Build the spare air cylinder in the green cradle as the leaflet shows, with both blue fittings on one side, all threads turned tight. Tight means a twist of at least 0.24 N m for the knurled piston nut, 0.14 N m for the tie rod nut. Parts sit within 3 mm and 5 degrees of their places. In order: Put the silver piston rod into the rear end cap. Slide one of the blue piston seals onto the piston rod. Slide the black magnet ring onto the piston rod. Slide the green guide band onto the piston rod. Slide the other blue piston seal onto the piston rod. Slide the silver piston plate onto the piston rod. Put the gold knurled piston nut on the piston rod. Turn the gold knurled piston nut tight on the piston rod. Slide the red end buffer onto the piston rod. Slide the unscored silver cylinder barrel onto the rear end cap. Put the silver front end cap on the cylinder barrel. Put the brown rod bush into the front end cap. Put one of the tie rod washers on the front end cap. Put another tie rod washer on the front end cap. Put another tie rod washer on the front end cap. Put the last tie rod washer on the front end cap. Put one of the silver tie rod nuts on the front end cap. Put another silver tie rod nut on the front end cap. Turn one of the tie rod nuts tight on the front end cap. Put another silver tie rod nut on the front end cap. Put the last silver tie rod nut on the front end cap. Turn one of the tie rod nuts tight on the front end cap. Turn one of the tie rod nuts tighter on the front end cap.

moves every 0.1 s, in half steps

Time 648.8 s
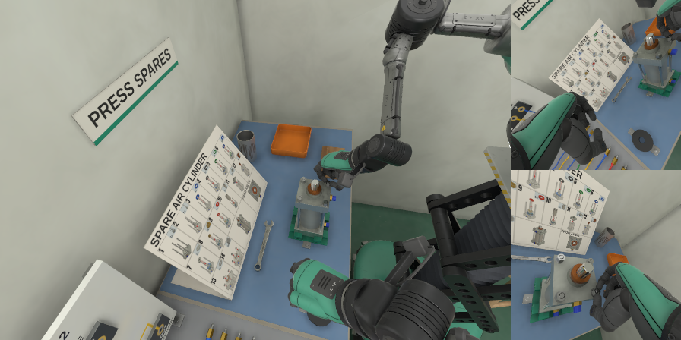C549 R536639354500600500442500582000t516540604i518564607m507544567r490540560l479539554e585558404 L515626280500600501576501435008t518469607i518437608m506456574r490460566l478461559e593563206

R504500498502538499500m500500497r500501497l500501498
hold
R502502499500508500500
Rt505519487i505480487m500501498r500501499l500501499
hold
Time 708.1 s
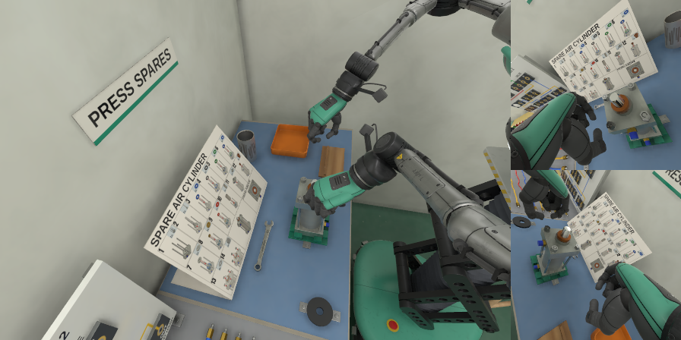C549 R536629388501600500407501463009t517530607i518564608m507544574r490540566l479539559e625555446 L530634329500600500600500496008t518469606i518436608m506457574r490460566l478461560e555554251

R449508411500478500500e414494453 L473484406500536500500e556492380
R448510414501478502500e423508449 L472484395500540500500e574506371
R446506415499478503500e426508445 L471478396502540499500e589524375
R451510419498480501500e432512445 L471484396500540500500e598536386
R455510428498482501500e442518446 L471484396500542500500e595540412
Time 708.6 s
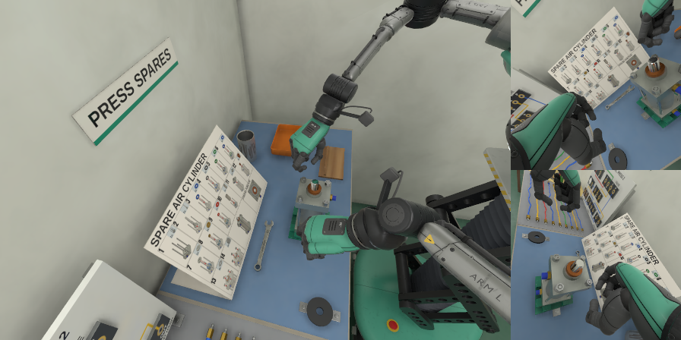C549 R521631365501600500417501445009t517530607i518564608m507544574r490540566l479539559e603556432 L522629301500600500591500459008t518469606i518436608m506457574r490460566l478461560e576557218

R467514452498486501500e460518460 L471482396498542501500
R483518475 L470484401498538501500
R494514492499498503500 L477486422500530500500
L485490447500522500500
L493494472498512501500
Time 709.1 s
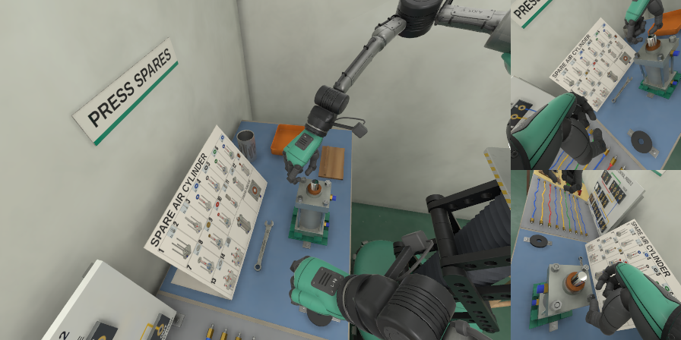C549 R518634359500600500420500440009t517530607i518564608m507544574r490540566l479539559e597559426 L515626281500600501577500436008t518469606i518436608m506457574r490460566l478461560e593563206

L498498492
hold
hold
R501504502500492500500i500499500 L500500500500502500500
R501508502500484500500
R501512502500480500500
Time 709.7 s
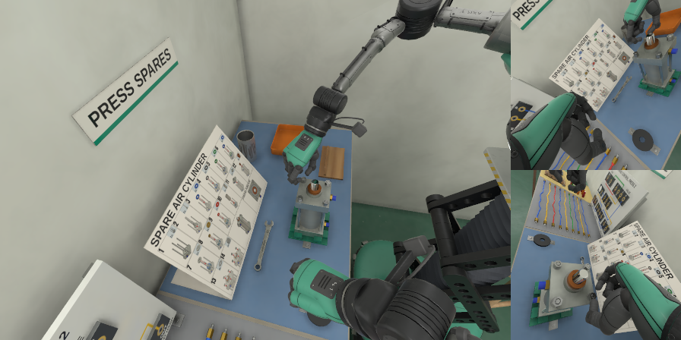C549 R518635360500600500423500436009t517530607i518564608m507544574r490540566l479539559e597561426 L515626280500600500576500435008t518469606i518436608m506457574r490460566l478461560e593564206

R501512502500480500500
R501512502500480500500
R501510502500484500500
R500504500498490501500
hold
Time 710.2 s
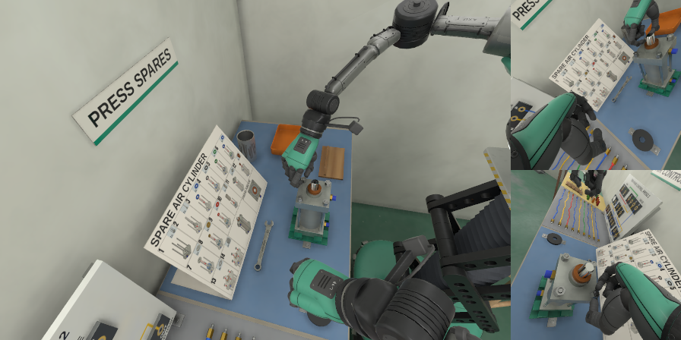C549 R518638360500600500434500425009t517530607i518563608m507544574r490540566l479539559e597566426 L515626280500600500576500435008t518469606i518436608m506457574r490460566l478461560e593564206

R500500500500500500500
Rt500503500i500497500
Rt500505500i500495500
Ri500495500
hold
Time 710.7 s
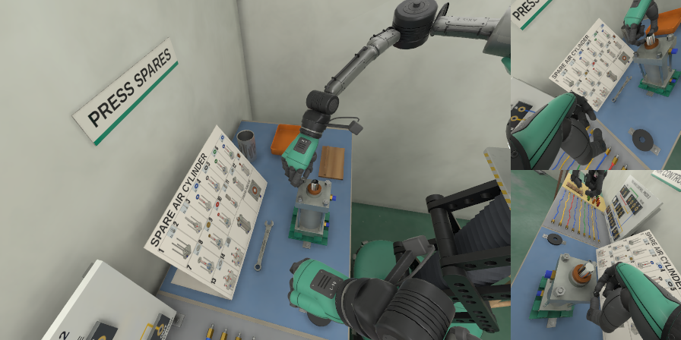C549 R518638360500600500434500425003t517534607i518560608m507544574r490540566l479539559e597566426 L515626280500600500576500435008t518469606i518436608m506457574r490460566l478461560e593564206

Rt500498499i500499499
Rt501507495i502491494m500500499r500500499l500500499
Rt502517489i504483488m500500497r500500497l500500497
Rt502519489i504481487l501500497
R501498502500502500500t503519489i505480487m500500497r500500497
R501498502500510500500t503521486i505478484m500500497r500500497l501501498
R499500503502518499500m500500497l501501498
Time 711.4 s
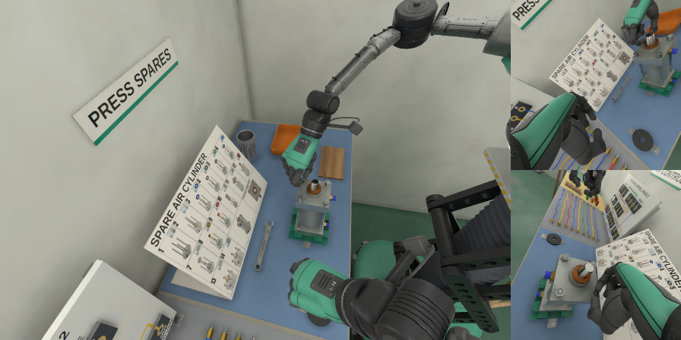C549 R518638360500600500432500427002t517535606i518559608m507544569r490540562l479539556e597566426 L515626280500600500576500435008t518469606i518436608m506457574r490460566l478461560e593564206

R500500504502520499500m500500497r500500497l500500498
R498500505500520500500m500500497l500500498e500480500
Rm500500497r500501497l500500498
hold
R497500504500502500500m500501498l500501498
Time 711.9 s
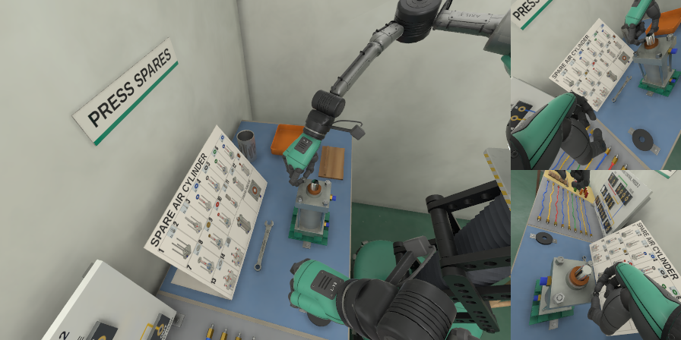C549 R518638360500600500424500435002t517535606i519559608m507544565r491541558l479540553e597562426 L515626280500600500576500435008t518469606i518436608m506457574r490460566l478461560e593564206

Rm500501498r499501498
hold
hold
Rt502511494i502487493
Rt500501500i500499500m500500501r501500501
Rt500499500i500501500
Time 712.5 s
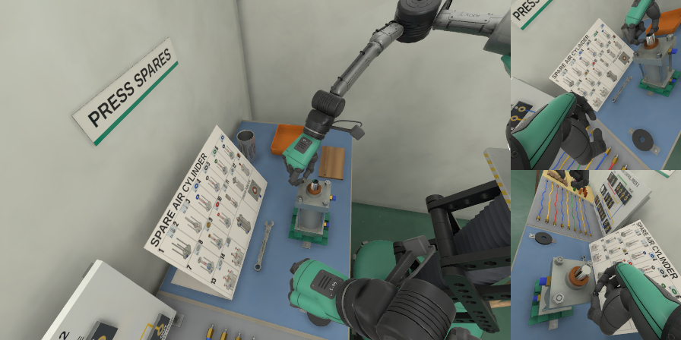C549 R518638360500600500423500436003t517534606i518559608m507545563r490542557l478541551e597562426 L515626280500600500576500435008t518469606i518436608m506457574r490460566l478461560e593564206

Rt500498500i500502500
R501500502t500497500i500502500 L501498502
Rt500497500i500503500
hold
Rm500499502r499499502l500499502
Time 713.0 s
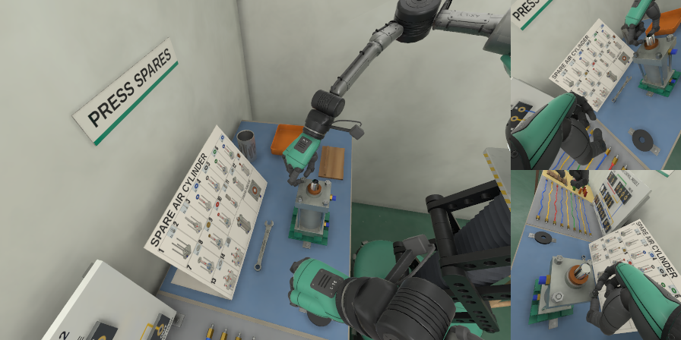C549 R518638361500600500423500436008t517531606i518563608m507545564r491542557l479541551e597562426 L515626280500600500576500435008t518469606i518436608m506457574r490460566l478461560e593564206

Rm500499505r499499504l500499503 L500500500
Rm500499507
Rm499500506l500499505
Rm499500505r500500502
Rr500500502l501500504
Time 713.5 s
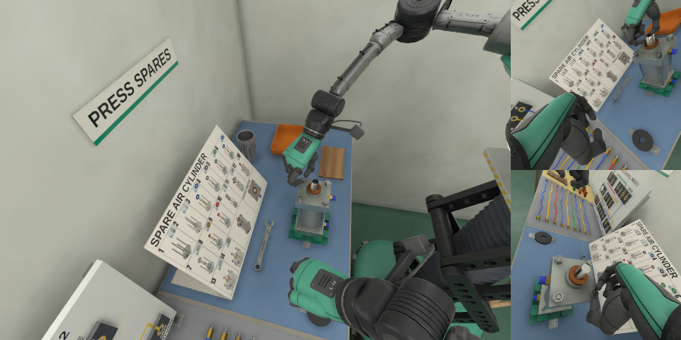C549 R518638361500600500423500436008t517531606i518563608m506543572r490541561l478539557e597562426 L515626280500600500576500435008t518469606i518436608m506457574r490460566l478461560e593564206

R501500497500496500500m500500502r500500502
R502500495500486500500r500500502
R503500496500476500500r500500502l500500501
R502500499500466500500r500500502
R500500500500470500500t500505500i500494499r500499502
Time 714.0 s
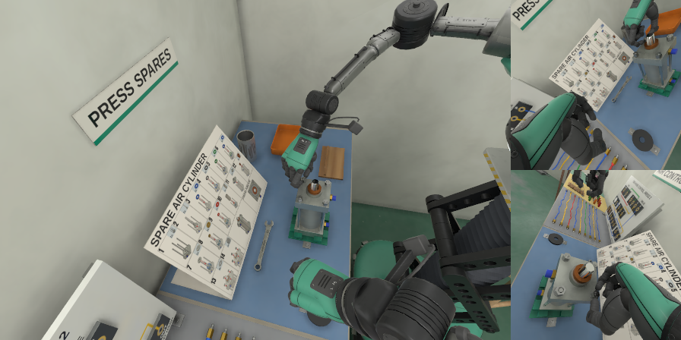C549 R518638360500600500438501422007t517531606i518563608m506543574r490541565l479539560e597566426 L515626280500600500576500435008t518469606i518436608m506457574r490460566l478461560e593564206

hold
R502498499498496501500
Rt501501498i501496498
R500500500500500500500t502511494i502488493m500500498r500501498l500500498
Rt503519488i504481487m500500497r500500497l501500497
